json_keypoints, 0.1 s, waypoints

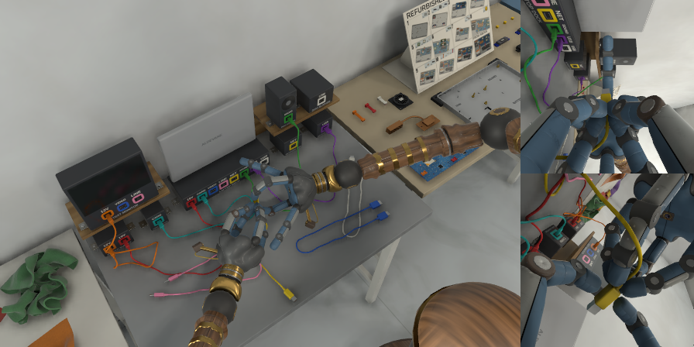R 693 197 154, 29 96 -2, 0 2 100, 27, tips 0 -23 162, 146 0 158, 0 23 163, -145 0 158. L 669 208 155, 64 -77 0, 55 46 70, 5, tips 0 11 178, 11 0 178, 1 -14 178, -13 1 178. Base. Camera 87 520 1184, 52 -31 -80, -56 -83 -5
{"right": {"points": [658.0, 82.6, 156.3, 693.4, 196.9, 130.8, 693.4, 197.7, 177.9], "thumb": [0.0, -23.2, 162.4], "index": [145.8, 0.2, 157.7], "middle": [0.3, 23.5, 162.7], "ring": [-145.2, -0.1, 158.1]}, "left": {"points": [592.1, 300.1, 155.3, 676.1, 213.9, 163.8, 662.2, 202.4, 146.1], "thumb": [0.0, 11.3, 177.9], "index": [10.8, -0.3, 177.6], "middle": [1.4, -13.5, 178.3], "ring": [-12.8, 1.5, 178.4]}, "base": [0.0, 0.0, 0.000]}

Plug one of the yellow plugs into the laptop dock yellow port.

{"right": {"points": [658.5, 82.4, 156.7, 693.6, 196.6, 130.7, 693.7, 197.6, 177.7], "thumb": [0.0, -22.4, 162.4], "index": [145.0, 0.2, 158.1], "middle": [0.3, 22.8, 162.6], "ring": [-145.4, -0.2, 158.0]}, "left": {"points": [591.6, 299.8, 156.0, 674.5, 212.7, 162.1, 663.6, 203.6, 147.9], "thumb": [0.0, 1.2, 171.7], "index": [-4.8, -0.3, 168.5], "middle": [0.3, 3.0, 168.2], "ring": [4.2, 0.5, 168.3]}, "base": [0.0, 0.1, 0.000]}
